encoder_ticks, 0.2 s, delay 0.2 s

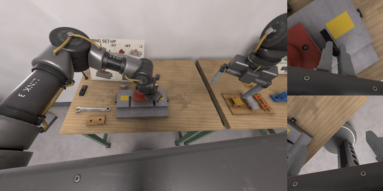R joints 156 56 -138 142 -72 28 -154, 334 -373 313, 0 0 -100, -64 -77 0, 110. L joints 93 -9 -113 96 -54 -17 -37, 463 -118 87, 24 -29 -93, -76 -65 0, 11. Torso joints 835. Base. Camera 121 -9 639, 55 -6 -83, -12 -99 0
3821,2688,481,3667,1231,2368,296,110,3105,1947,767,3141,1439,1853,1625,11,835,0,0,2048

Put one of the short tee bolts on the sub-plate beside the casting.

3821,2687,481,3667,1231,2369,297,110,3103,1951,763,3069,1459,1892,1561,0,835,0,0,2048
